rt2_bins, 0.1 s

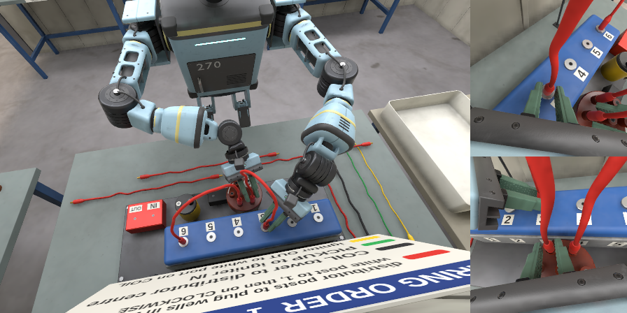R 620 15 126, 68 18 -71, 25 -97 -1, 22. L 714 44 134, 35 -61 -71, -87 -50 0, 22. Base. Camera 876 -50 765, -54 5 -84, 16 99 -4

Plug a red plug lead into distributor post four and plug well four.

0 119 124 131 126 129 130 205 122 135 131 130 129 127 205 128 128 128
